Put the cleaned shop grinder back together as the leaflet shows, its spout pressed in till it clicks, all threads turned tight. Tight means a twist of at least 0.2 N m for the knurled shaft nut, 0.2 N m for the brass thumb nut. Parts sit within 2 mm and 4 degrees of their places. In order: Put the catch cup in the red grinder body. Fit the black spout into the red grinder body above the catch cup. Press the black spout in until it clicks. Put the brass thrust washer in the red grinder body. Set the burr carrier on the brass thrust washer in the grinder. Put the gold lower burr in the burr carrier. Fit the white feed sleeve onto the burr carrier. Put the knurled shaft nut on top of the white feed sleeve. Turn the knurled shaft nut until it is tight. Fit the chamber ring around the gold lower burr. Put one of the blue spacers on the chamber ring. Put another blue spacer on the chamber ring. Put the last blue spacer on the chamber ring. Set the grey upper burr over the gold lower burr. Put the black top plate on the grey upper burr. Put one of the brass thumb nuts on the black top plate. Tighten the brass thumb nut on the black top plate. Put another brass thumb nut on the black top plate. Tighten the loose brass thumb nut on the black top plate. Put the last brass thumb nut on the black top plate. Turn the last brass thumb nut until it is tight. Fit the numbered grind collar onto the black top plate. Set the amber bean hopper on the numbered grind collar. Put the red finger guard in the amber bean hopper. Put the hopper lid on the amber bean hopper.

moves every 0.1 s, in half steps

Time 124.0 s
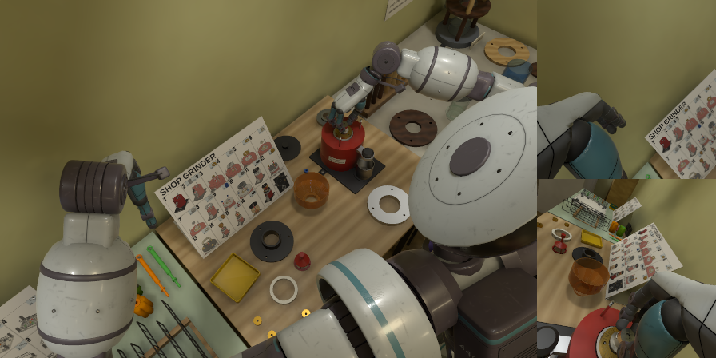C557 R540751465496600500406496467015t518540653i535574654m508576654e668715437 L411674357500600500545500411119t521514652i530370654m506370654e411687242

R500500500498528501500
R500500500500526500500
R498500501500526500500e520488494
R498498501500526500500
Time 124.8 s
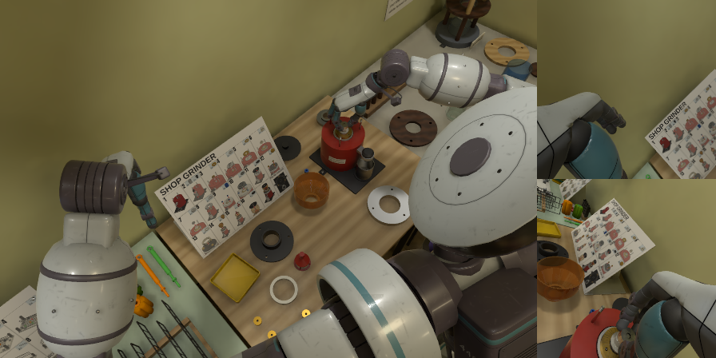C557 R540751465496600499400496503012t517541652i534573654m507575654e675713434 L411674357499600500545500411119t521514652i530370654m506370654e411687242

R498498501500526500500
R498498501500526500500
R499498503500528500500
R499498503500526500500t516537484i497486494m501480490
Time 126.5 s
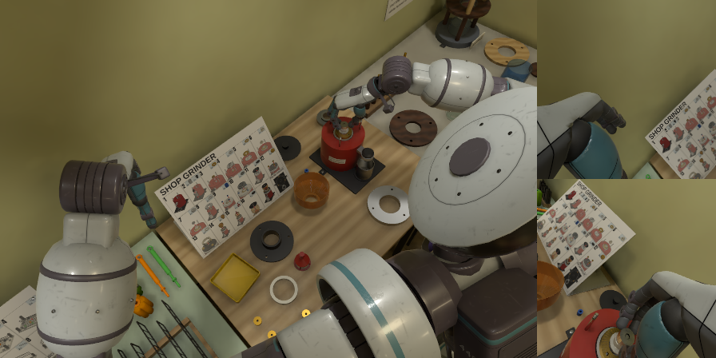C557 R540751465496600500405496530022t515537652i535577653m510582654e677713433 L411674357500600499545500411119t521514652i530370654m506370654e411687242

Rt505496501i498508501m499503500
R500498500i498502501m499499500
R500488500t502501501
R500476500m500498500
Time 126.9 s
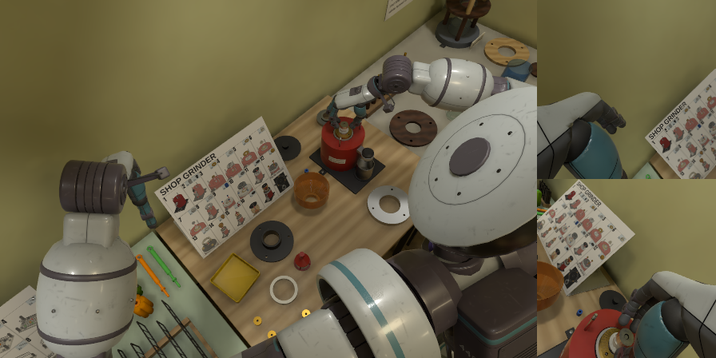C557 R540750465495600500405496530031t520532653i534583654m509584654e677713433 L411674357500600499545500411119t521514652i530370654m506370654e411687242

R500470500
R500472500e497484506
R500482500
hold
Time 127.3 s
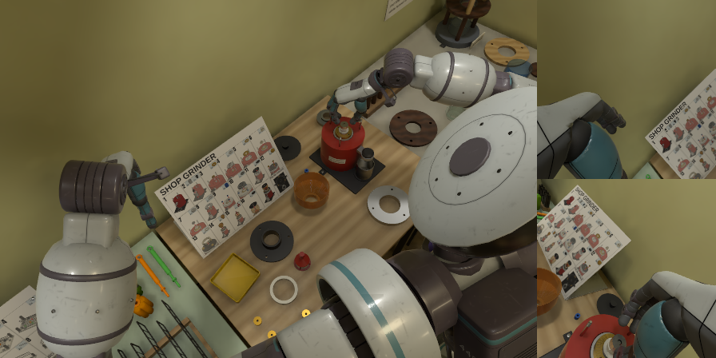C557 R540744465496600500405496530029t521533653i533583654m509583654e677710434 L411674357499600500545500411119t521514652i530370654m506370654e411687242

hold
hold
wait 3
R499498498
hold
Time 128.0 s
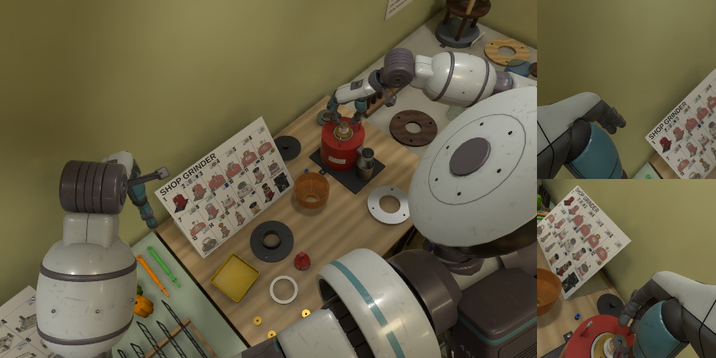C557 R540744465496600500405496530029t521533653i533583654m509583654e677710434 L411674357500600499545500411119t521514652i530370654m506370654e411687242

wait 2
Rt500497500i500504500m500501500
Rt500480503i501525500m500514501
Rt500453497i500549493m499541497
Rt500436483i498563480m498562485
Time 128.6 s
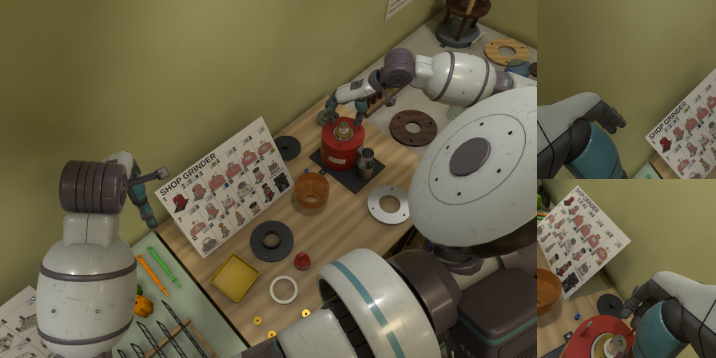C557 R540744465496600500405496530071t521512656i534608654m509600655e677710434 L411674357500600499545500411119t521514652i530370654m506370654e411687242

Rt500445476i496552476m497555481
Rt498467479m497538480
Rt500487488i498511492
hold
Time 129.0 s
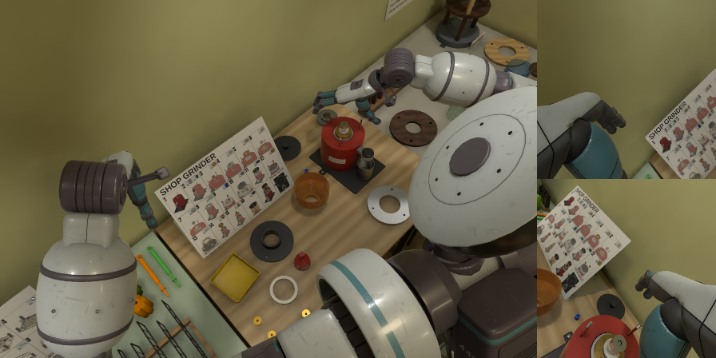C557 R540744465496600500405496530119t520458633i530659631m506656635e677710434 L411674357500600499545500411119t521514652i530370654m506370654e411687242

Rt501498498
R503496494499496498500t501505504i500497504m500496505
R509490484499490498500i500495505m500495505
R517486468500482500500t500505504i500494505m500494505
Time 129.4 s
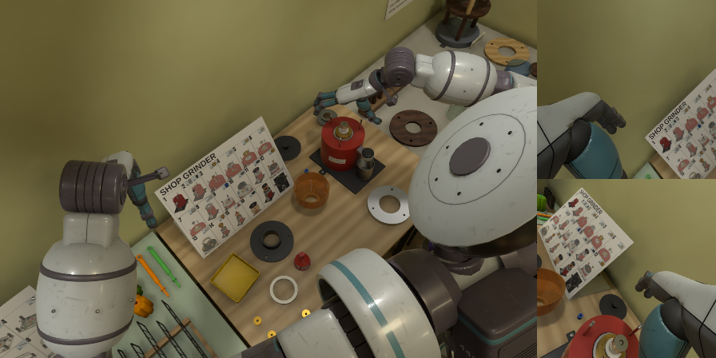C557 R541743463496600499404497526119t522459633i530657634m506657635e678709434 L411674358500600499545500411119t521514652i530370654m506370654e411687242

R525486450500474500500t500503505i500494506m500494505
R533496439499468498500t500503505i500495504
R536508433499464498500i500499500m500499500
R536524433499462498500t500505502i500496502m500498501
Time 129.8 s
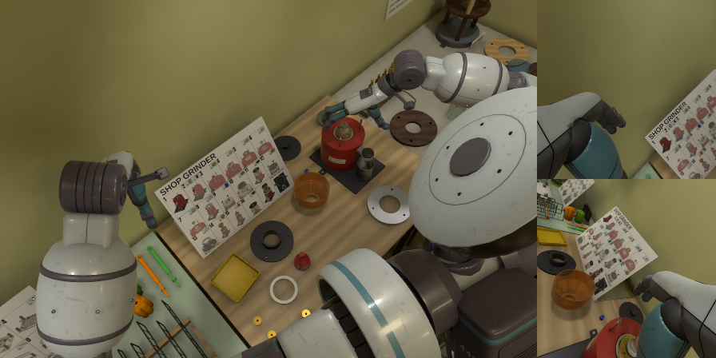C557 R547742451497600499400497503119t522464639i530651639m506652640e684707430 L411674357500600500545500411119t521514652i530370654m506370654e411687242

R533534435499462498500t500500499i500499501m500499501
R531544436499464498500t500501500i499500500m500499500e523500483
R530550438499464498500t500506504i500497502m500497501e521500484
R530558441499462498500t500513507i500492503m500495501
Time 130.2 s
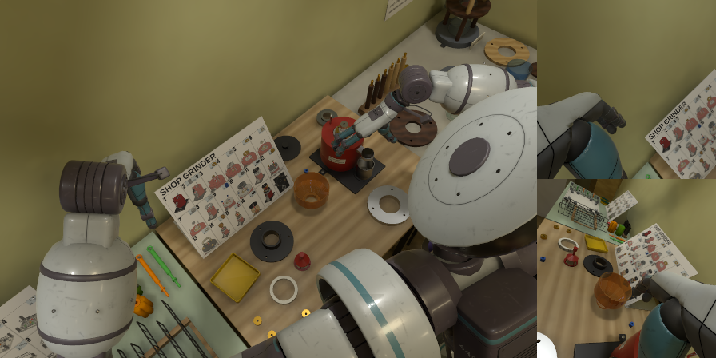C557 R553750438498600500402498479119t522465639i529650639m506650640e690707426 L411674357500600499545500411119t521514652i530370654m506370654e411687242

R529562444499462498500t500511506m500496502
R531568447499464498500t500494497i500504499m500503500
R531570452499464498500
R534572454499464498500i500506498
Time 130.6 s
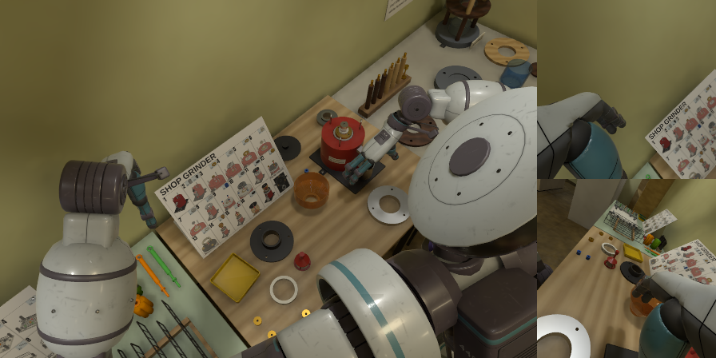C557 R561766425499600500414499449119t522469642i530649641m506650641e692711422 L411674357500600500545500411119t521514652i530370654m506370654e411687242

R538572457499464498500
R540570460502464499500
R542570464502466499500
R537560471499472498500
